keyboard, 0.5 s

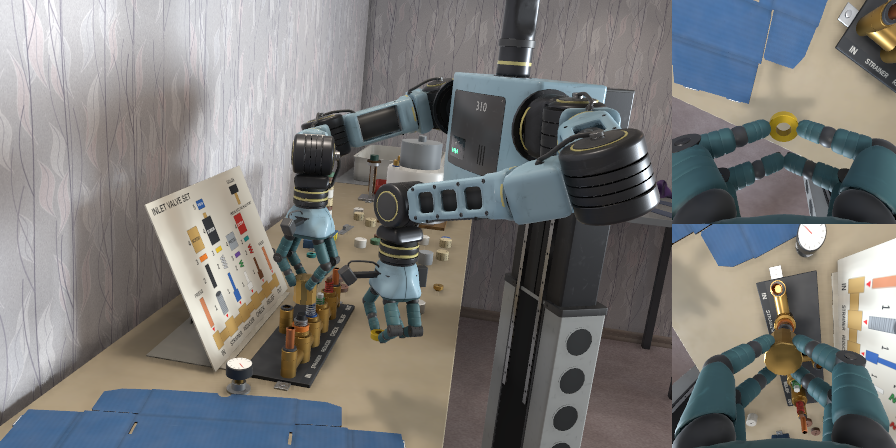R -26 386 1084, 0 100 1, -92 0 40, 17, tips 19 -17 130, 19 16 130, -19 15 129, -19 -15 129. L 113 427 932, -1 100 0, -28 -1 96, 21, tips 19 18 109, 19 -19 109, -19 -7 109, -19 7 109. Base. Camera 1348, 2 25 97, 100 -7 0

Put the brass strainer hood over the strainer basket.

R> a3 f10 s4 q1 j1 x15 thumb 0 -1 0 index 0 1 2 middle 0 2 2 ring 0 -1 2 L> x15
